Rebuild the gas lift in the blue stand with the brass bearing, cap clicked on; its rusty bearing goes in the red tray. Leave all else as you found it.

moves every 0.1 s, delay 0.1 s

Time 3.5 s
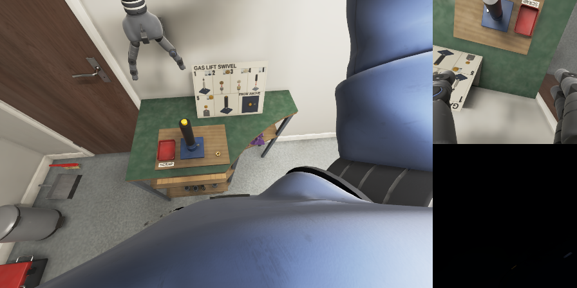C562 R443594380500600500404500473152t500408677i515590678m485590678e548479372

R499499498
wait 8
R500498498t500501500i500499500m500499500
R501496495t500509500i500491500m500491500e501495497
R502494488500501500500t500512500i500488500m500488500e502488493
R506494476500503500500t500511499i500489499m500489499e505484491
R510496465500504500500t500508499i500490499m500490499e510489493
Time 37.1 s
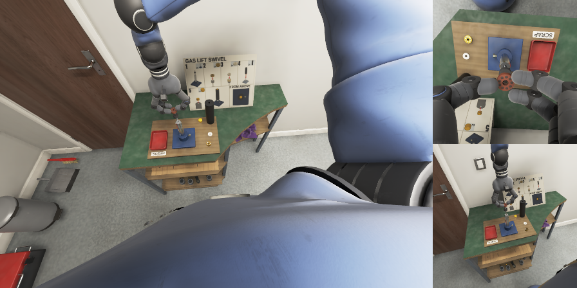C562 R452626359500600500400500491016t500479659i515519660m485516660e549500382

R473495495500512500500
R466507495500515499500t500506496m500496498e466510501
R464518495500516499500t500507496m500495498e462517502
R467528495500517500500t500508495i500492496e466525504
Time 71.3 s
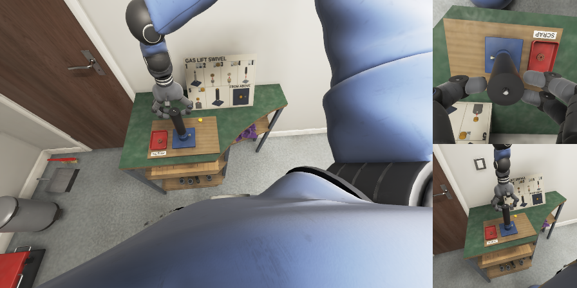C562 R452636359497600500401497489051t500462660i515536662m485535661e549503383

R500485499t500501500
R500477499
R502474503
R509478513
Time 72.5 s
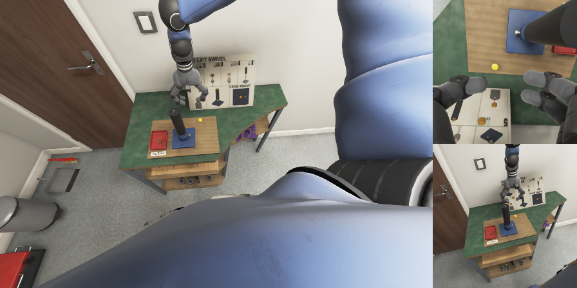C562 R468644384499600499401499489050t500463660i515536662m485536662e566510385

R508551511e499537510
R508551511501500499500e496535509
R507549510e494533507
R504542506e494528505
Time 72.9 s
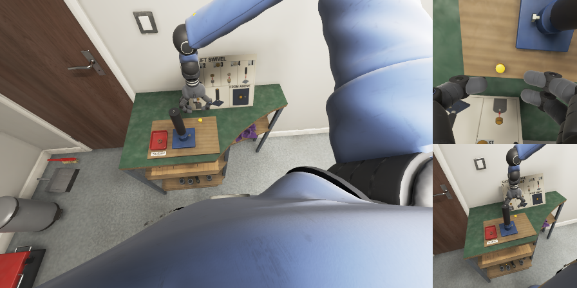C562 R472666389500600499401500489050t500463660i515536662m485536662e564525388

R502532502
R501521500
R500512499
R499505498
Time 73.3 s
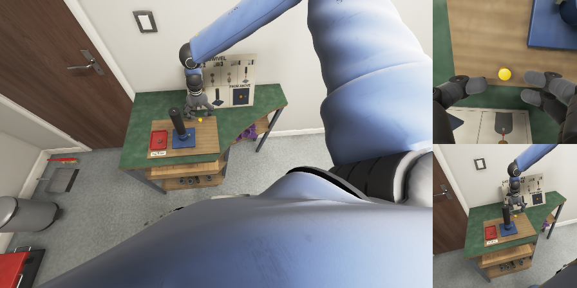C562 R474679391500600500401500489050t500463660i515536662m485536662e563531389

hold
hold
hold
hold
R500503500t500505498i500495498m500495498
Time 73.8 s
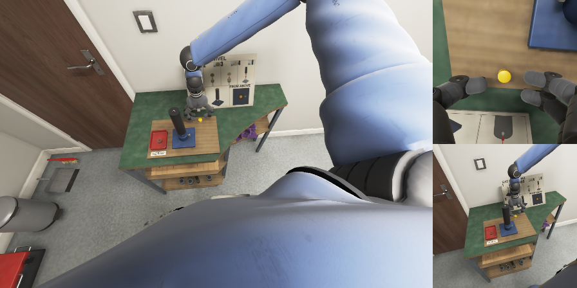C562 R474680391500600500401500489050t500463660i515536662m485536662e563532390

R501508500
R501513500t500504499e503520502
R501515500i500496500m500496500e507528502
R501513499t500503500i500499500m500499500e504525501
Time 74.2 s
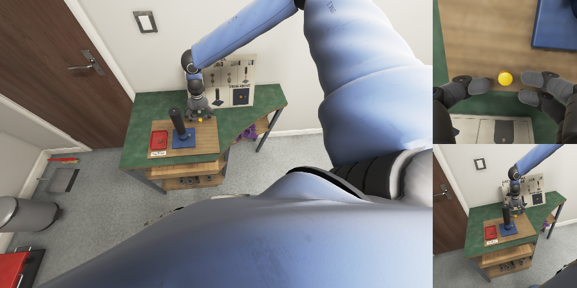C562 R474686392500600500401500489041t500468659i515531660m485531660e564539390

R500508498t500505499i500498499m500498499
Rt500501500i500499500m500499500
R499499498t500502499i500497499m500497499
Rt500503499i500496499m500496499
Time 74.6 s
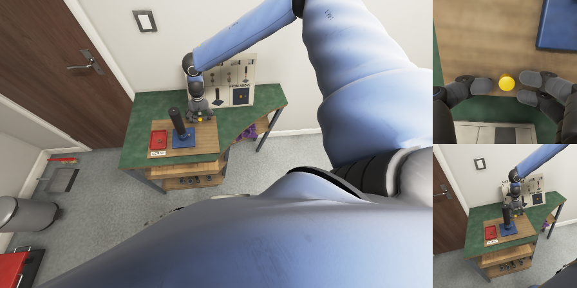C562 R474687391500600500401500489035t500471658i515529660m485529660e565541390

Rt500499500i500499500m500499500
R499499499t500502501i500497501m500497501
Rt500503501i500496501m500496501
R498499499
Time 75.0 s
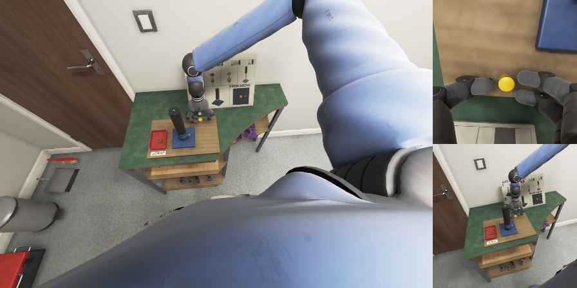C562 R474687391500600500401500489029t500473658i515525660m485525660e565541390

Rt500504500i500495500m500495500
R499499498t500503500i500495500m500495500
Rt500503500i500495500m500495500
Rt500503500i500495500m500495500
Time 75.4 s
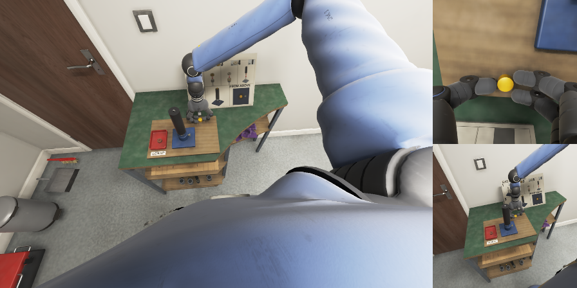C562 R474687391500600500401500489020t500477659i515519660m485519660e564541390

Rt500503500i500495500m500495500
Rt500504500i500495500m500495500
Rt500499500i500499500m500499500
Rt500504497i500497498m500497498
Rt500509494i500493495m500493495
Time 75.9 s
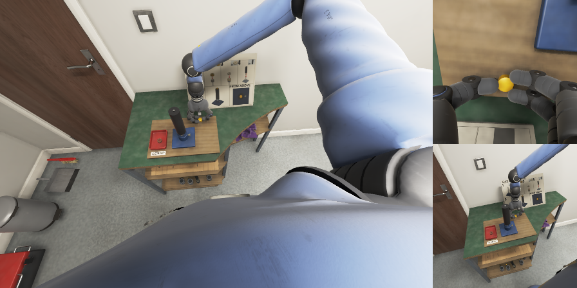C562 R474687391500600500401500489014t500479659i515516661m485516660e564541390

Rt500513492i500490494m500490494
Rt500512494
Rt500513494i500488494m500489495
hold
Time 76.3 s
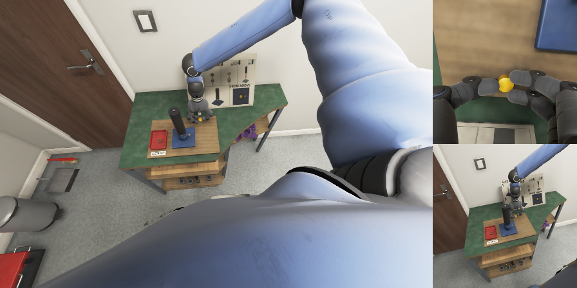C562 R474687391500600500401500489012t500481657i515515660m485515659e564541390

hold
R499494499
R499487499
R499476498
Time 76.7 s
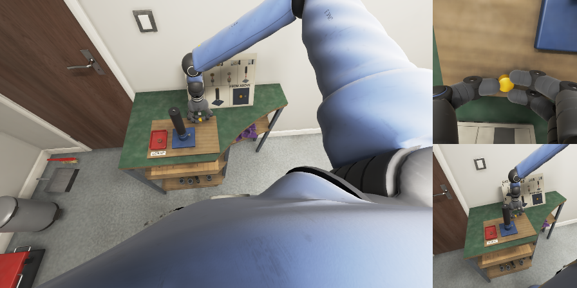C562 R474686391500600500401500489011t500482657i515515660m485515660e565540390

R498465496
R495456494e502472497
R494451491e500468496
R492449488e500468495
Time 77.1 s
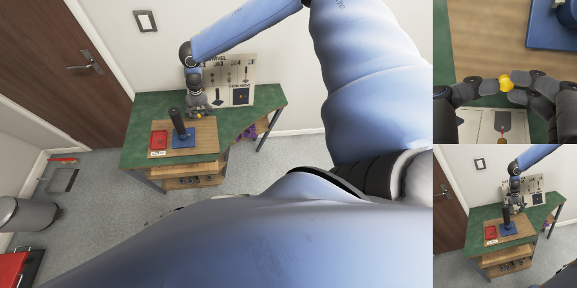C562 R473671389499600500401499489011t500482658i515516660m485515660e567528389

R491449487
R490448487
R490450486
R488451483e494470493
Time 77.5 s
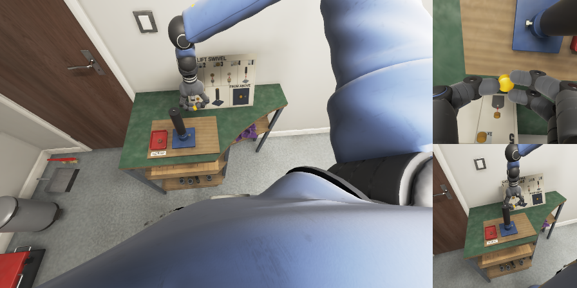C562 R469649384499600501401499489012t500481658i515516661m485515660e568515386

R486453480e491468492
R483456476e488473493
R480460472t500511495m500488493
R478469468
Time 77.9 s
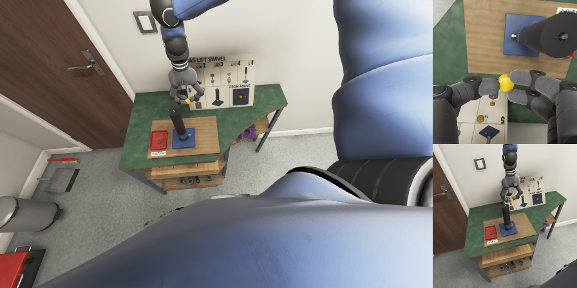C562 R463630375499600501401500489012t500481658i515516661m485515660e563503383

R476479465
R478492468
R482501475e478501500
R489507484
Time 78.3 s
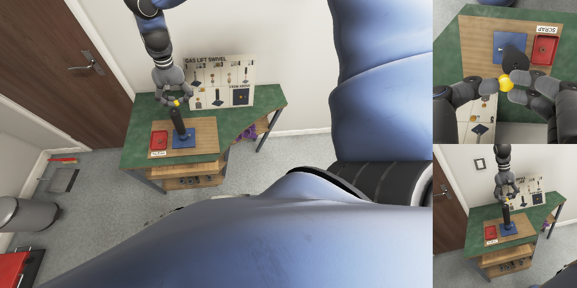C562 R453623361500600501401500489012t500481658i515516661m485515660e552500382

R496507492
R500504497
R500501499
hold
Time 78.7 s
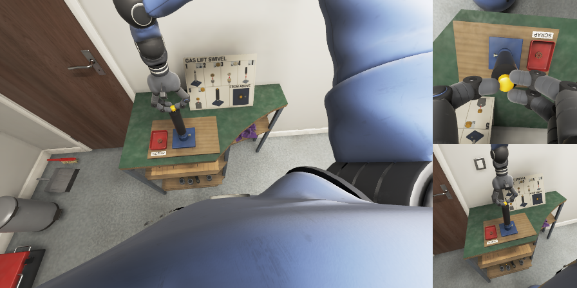C562 R453626359500600500401500489012t500481658i515516661m485515660e551501383

hold
hold
R499500498499500503500
R499501498499500505500
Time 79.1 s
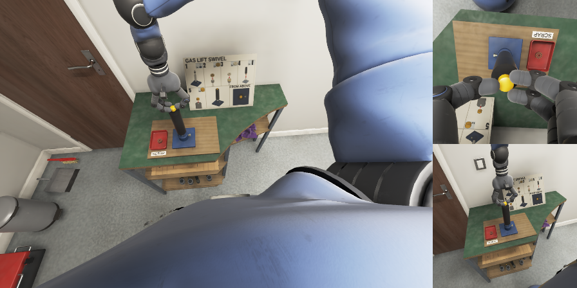C562 R452626359499600500401499489012t500481658i515516661m485515660e553502383

R499503498499500504500
R499504499
R499504499
R499504498
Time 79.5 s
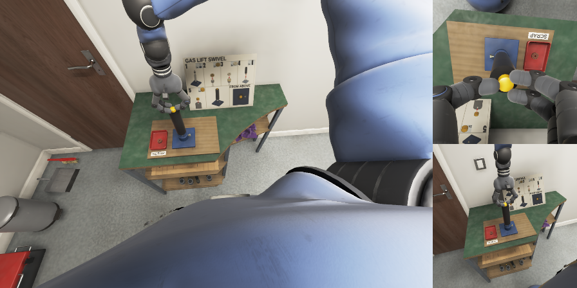C562 R452628359495600498401495489012t500481658i515516661m485515660e555505384

R499504498
R499504498
R499504498
R499506498
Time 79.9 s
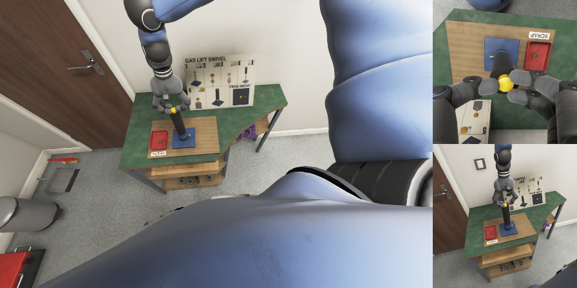C562 R452629359495600499401494489012t500481658i515515660m485515660e555506384

hold
R499505498
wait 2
R499503498
R499500498
R499498498
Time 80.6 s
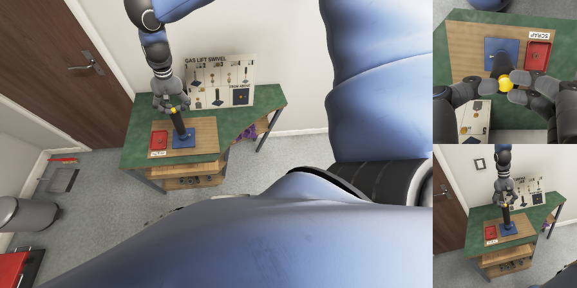C562 R452629359495600499401495489012t500480658i515515660m485515660e555506384

R499496498
Ri500488492
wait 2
R499497498t500506497i500493496m500494496
R499498498t500499500i500499500m500499500
Rt500498500i500502500m500502500
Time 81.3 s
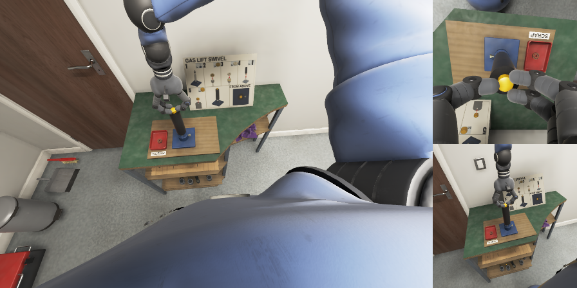C562 R452629359495600499401495489012t500480659i515515661m485515660e555506384

Rt500497500i500503500m500503500
Rt500497500i500505500m500505500
R499498499t500493500i500509500m500509500
R499493499t500486500i500516499m500516499e501495498
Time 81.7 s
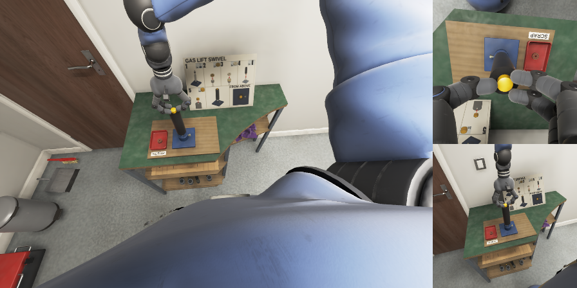C562 R452628359495600498401494489019t500477659i515519661m485518661e555506384

R499486498501500499500t500484506i500519506m500519506
R500476496501500498500t500489506i500514506
R500467493
R500462486500500498500e501475490
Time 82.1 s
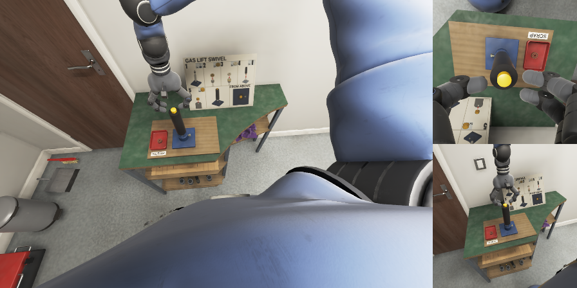C562 R452621358496600499401496489055t500461664i515538666m485537666e555499382

R501463480e498473488
R501469478500500498500e496479490
R501476480500500498500e496484492
R500484486500500498500e496485493
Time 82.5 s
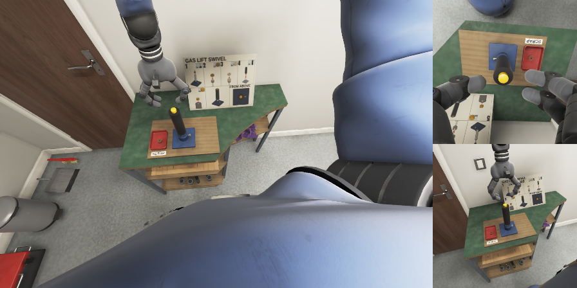C562 R453607351498600500401498489056t500460665i515539666m485539666e554488377

R499490492500500498500e496485493
R499495495e498491495
hold
hold
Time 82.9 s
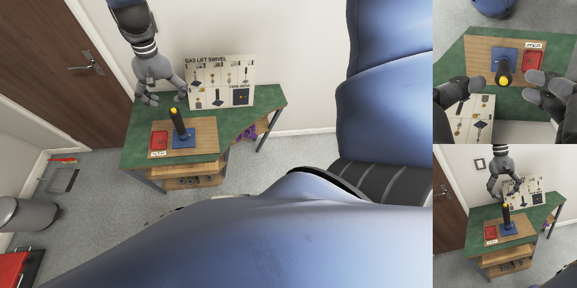C562 R453603348500600500401500489056t500460665i515539666m485539666e553483375

hold
hold
hold
hold
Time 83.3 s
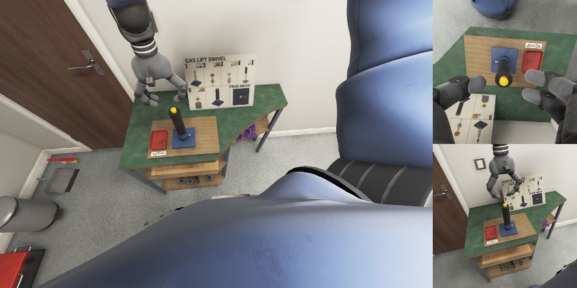C562 R453603348500600500401500489056t500460665i515539666m485539666e553483375

hold
hold
hold
hold
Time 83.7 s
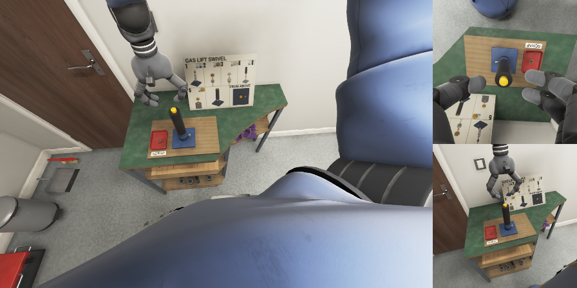C562 R453603348500600500401500489056t500460665i515539666m485539666e553483375

hold
hold
hold
hold
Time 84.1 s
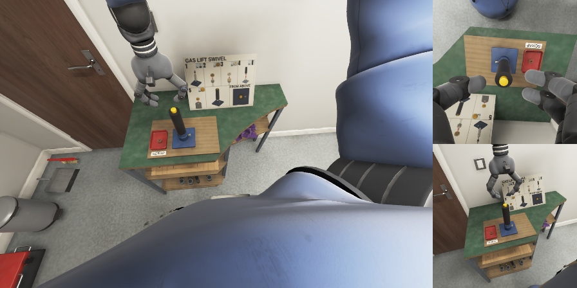C562 R453603348500600500401500489056t500460665i515539666m485539666e553483375

done
